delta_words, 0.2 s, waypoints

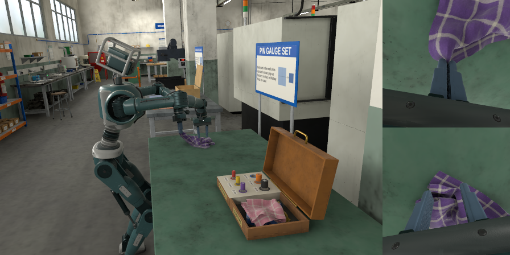R 49 547 1834, 1 100 5, -99 2 -13, 41. L -98 553 1964, 4 97 -23, 55 -21 -81, 2. Base. Camera 634, -1 26 97, 100 5 0

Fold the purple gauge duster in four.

R right 1 down 6 away 2 cw 9 L right 0 tipaway 0 close 1 B500500500
